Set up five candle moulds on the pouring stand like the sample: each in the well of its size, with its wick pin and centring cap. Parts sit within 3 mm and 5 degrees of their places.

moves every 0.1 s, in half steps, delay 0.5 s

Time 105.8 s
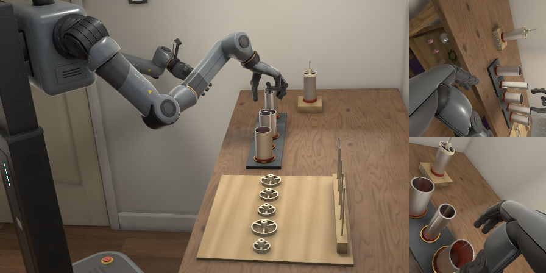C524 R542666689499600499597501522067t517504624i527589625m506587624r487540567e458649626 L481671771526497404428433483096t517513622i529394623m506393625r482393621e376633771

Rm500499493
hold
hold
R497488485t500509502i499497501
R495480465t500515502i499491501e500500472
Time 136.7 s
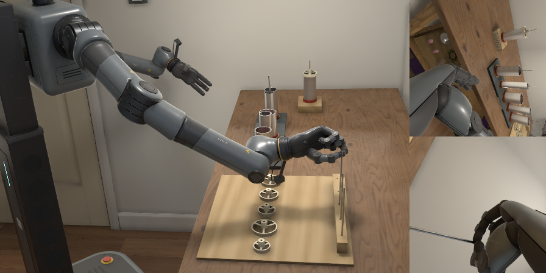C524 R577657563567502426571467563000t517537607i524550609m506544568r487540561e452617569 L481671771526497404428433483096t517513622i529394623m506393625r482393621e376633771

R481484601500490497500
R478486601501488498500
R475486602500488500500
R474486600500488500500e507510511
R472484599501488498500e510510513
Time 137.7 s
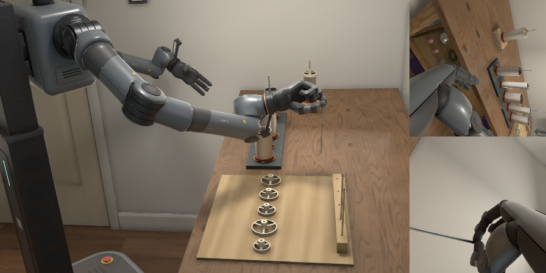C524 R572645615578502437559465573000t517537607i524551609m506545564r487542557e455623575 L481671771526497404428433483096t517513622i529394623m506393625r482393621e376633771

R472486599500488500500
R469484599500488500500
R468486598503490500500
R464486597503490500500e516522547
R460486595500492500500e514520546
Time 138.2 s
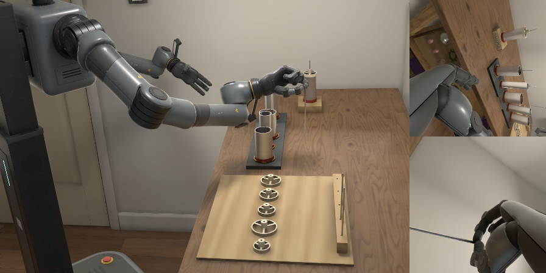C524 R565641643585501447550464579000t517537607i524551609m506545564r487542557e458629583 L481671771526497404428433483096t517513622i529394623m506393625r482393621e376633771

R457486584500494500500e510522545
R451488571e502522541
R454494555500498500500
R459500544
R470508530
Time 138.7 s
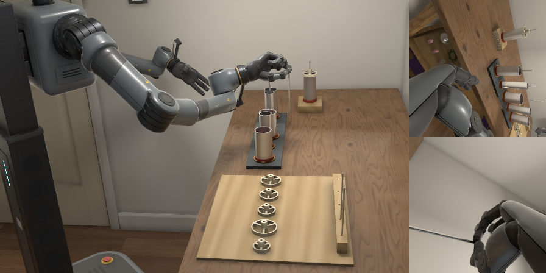C524 R556637670589502455542463583000t517537607i524551609m506545564r487542557e462636595 L481671771526497404428433483096t517513622i529394623m506393625r482393621e376633771

R481512520
R492510509
R497504503
Rt502504499i500494496r500501499
hold
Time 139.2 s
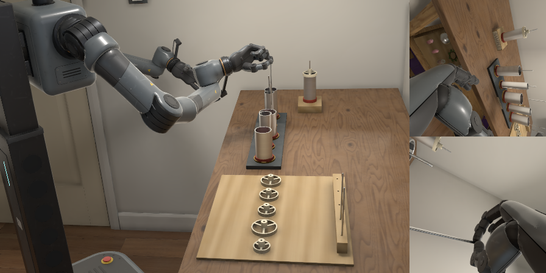C524 R544635687590502457540463584000t517537607i524551609m506545564r487542557e461642604 L481671771526497404428433483096t517513622i529394623m506393625r482393621e376633771

R498502499
R503514497498500499500
R504528495
R503546497
R500560500
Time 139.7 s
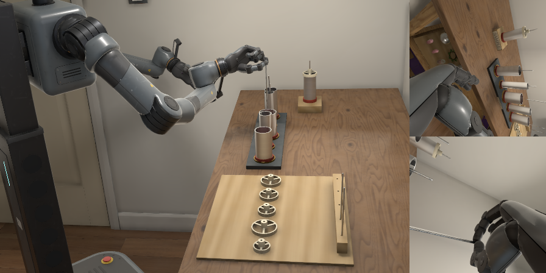C524 R543637689590502457540463584000t517537607i524551609m506545564r486542556e461642605 L481671771526497404428433483096t517513622i529394623m506393625r482393621e376633771

R500566500
R498562499
R498544499
R500526500
R500510500499500502500
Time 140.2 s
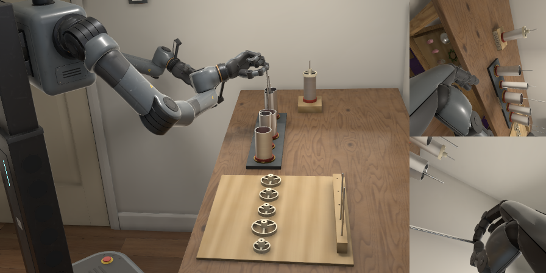C524 R543645688590501457540463584000t517537607i524551609m506545564r486543556e459644605 L481671771526497404428433483096t517513622i529394623m506393625r482393621e376633771

hold
hold
hold
R499504502
R499508502497500500500
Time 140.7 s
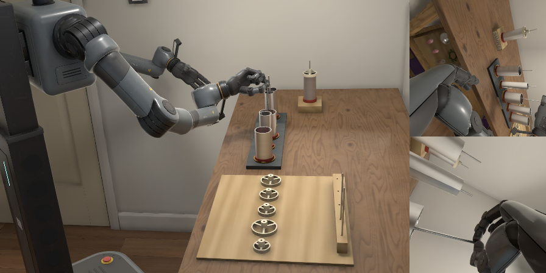C524 R543657688590501457540463584000t517537607i524551609m506545564r486543556e458646607 L481671771526497404428433483096t517513622i529394623m506393625r482393621e376633771

R499512502
R499516502500500500500
R499520502
R500522500
R500518500
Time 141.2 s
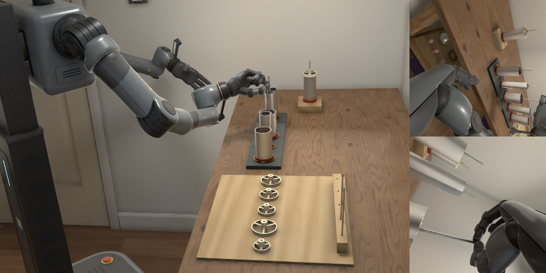C524 R543658688590501457541464584000t517537607i524551609m506545564r486543556e458646607 L481671771526497404428433483096t517513622i529394623m506393625r482393621e376633771

R500512500
R500506500
hold
hold
hold
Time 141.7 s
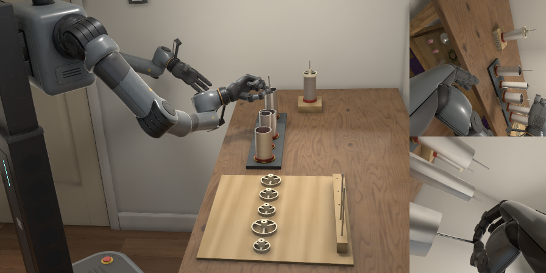C524 R543663688590501457541464584000t517537607i524551609m506545564r486543556e457647609 L481671771526497404428433483096t517513622i529394623m506393625r482393621e376633771

R500498500t501502500i500497498
R500496500t500501500i500499500
Rt500499500i500501500
Rt500498500i500502500
R500498500t500497500i500503500
R497496500t500495500i501507500m500499502r500499502e505496497
R484492507t500490501i501512500m500500506r500498506
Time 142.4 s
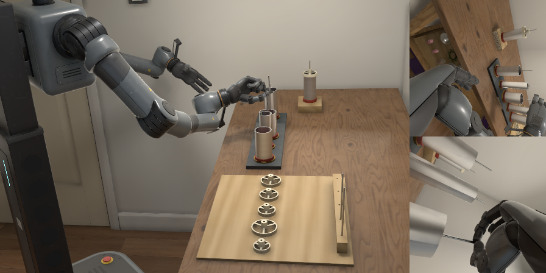C524 R543663688590501457541464584000t517537607i524551609m506545564r486543556e457647609 L481671771526497404428433483096t517513622i529394623m506393625r482393621e376633771

R471486507t500489501i501513500m500500506r500497507
R475464487t500493501m500500506r500498506
R489442460t500499500m500500505r500500505
R506450427500504500500m500499504
R517470405500508500500m500500503
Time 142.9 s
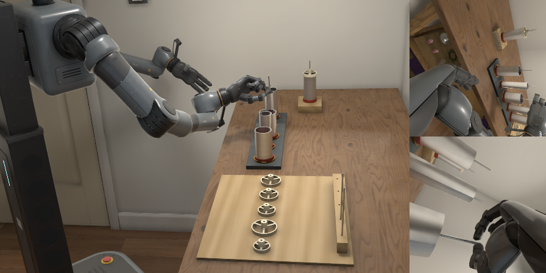C524 R542662689590501457540464584004t517531607i525558609m506544566r487542558e458647609 L481671771526497404428433483096t517513622i529394623m506393625r482393621e376633771

R523484397500510500500r500500501
R524494395498510499500m500500501e490462434
R523502394498512499500e489462441
R522506396500514500500e485466449
R523508397500514500500
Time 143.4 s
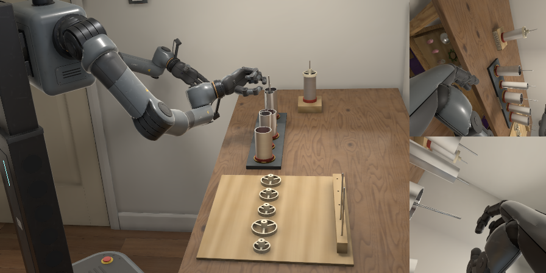C524 R540652675589502455543465583013t517526608i526567609m506544574r487540566e455642595 L481671771526497404428433483096t517513622i529394623m506393625r482393621e376633771

R524510395500514500500
R523510394500514500500
R523510394500516500500
R524510395500516500500
R523510397499516502500e492470475
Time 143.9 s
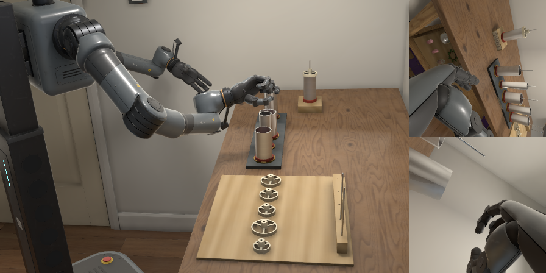C524 R546652646584501446551465578013t517526608i526567609m506544575r487540566e451633579 L481671771526497404428433483096t517513622i529394623m506393625r482393621e376633771

R523510397499516502500
R524510395500516500500
R523510394500514500500
R523510394499514502500
R523510397499512502500
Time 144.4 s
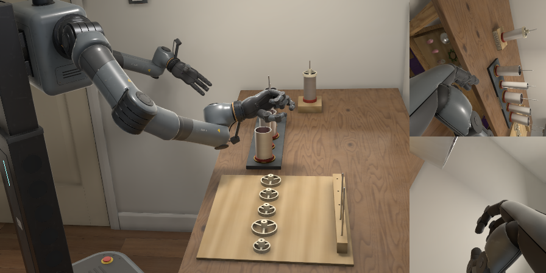C524 R553655617576502435562466571013t517526608i526567609m506544575r487540566e447625570 L481671771526497404428433483096t517513622i529394623m506393625r482393621e376633771

R523510397500512500500
R523510397500510500500e504484495
R523512397500510500500
R519512402500508500500
R519514409
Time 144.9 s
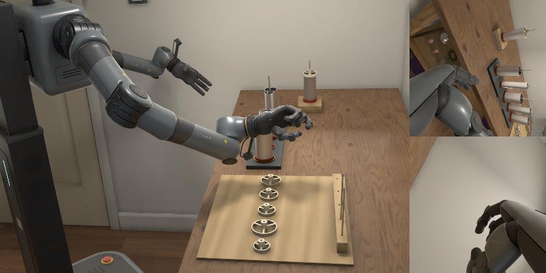C524 R559658588566502425571467562013t517526608i526567609m506544575r487540566e445619566 L481671771526497404428433483096t517513622i529394623m506393625r482393621e376633771

R515512422
R512512435
R510514451
R507514467
R503508484
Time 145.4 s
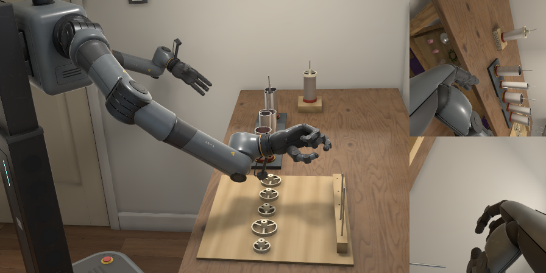C524 R565661560561501420575467557013t517526608i526567609m506544575r487540566e446617566 L481671771526497404428433483096t517513622i529394623m506393625r482393621e376633771

R501504496
hold
hold
R511506493t500502500i500497500
R520510485t500505500i499495500
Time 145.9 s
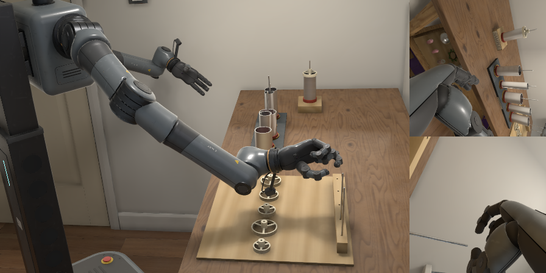C524 R568665548561501420575467557013t517526608i526567609m506544575r487540566e448618568 L481671771526497404428433483096t517513622i529394623m506393625r482393621e376633771

R521510481i499495500
R518506481i499495500
R513502485i499495500
R508500491t500501500i499495500
Rt500502500i500495500
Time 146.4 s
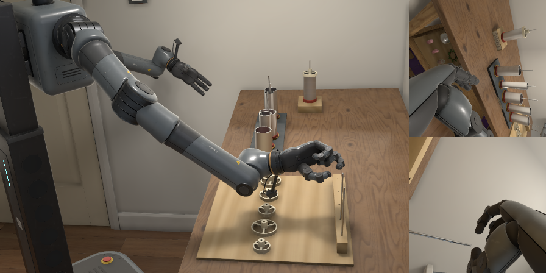C524 R570666547561501420575467557010t517528608i526565609m506544575r487540566e450620570 L481671771526497404428433483096t517513622i529394623m506393625r482393621e376633771

Rt500503500i500495500
Rt500504500i500495500
Rt500504500i500495500
Rt500505499
Rt500505499
